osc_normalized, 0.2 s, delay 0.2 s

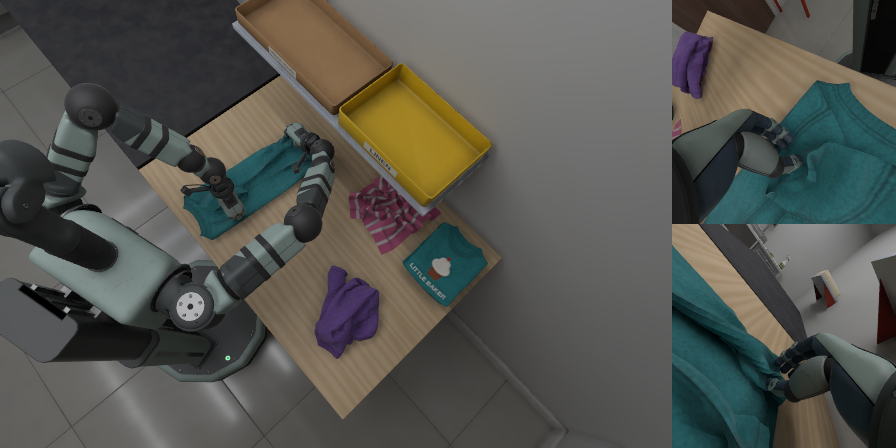R 650 -64 847, 14 31 -94, 34 88 34, 18, tips 13 24 104, 18 55 105, 3 55 105, -11 56 102. L 342 -38 853, 13 35 -93, 34 87 37, 19, tips 12 -24 105, 17 -55 105, 3 -55 105, -11 -56 102. Base. Camera 119 -484 1963, 30 12 -95, 52 -85 6

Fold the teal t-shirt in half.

[-0.064, -0.097, 0.105, -0.058, 0.049, -0.080, 0.08, -0.001, -0.032, 0.000, 0.000, 0.034, 0.000, 0.000, 0.035, 0.000, 0.000, 0.027, 0.000, -0.009, -0.084, 0.108, -0.066, 0.009, 0.080, 0.10, 0.000, 0.033, 0.000, 0.000, -0.035, 0.000, 0.000, -0.034, 0.000, 0.000, -0.035, 0.000, 0.000, 0.000, 0.000]
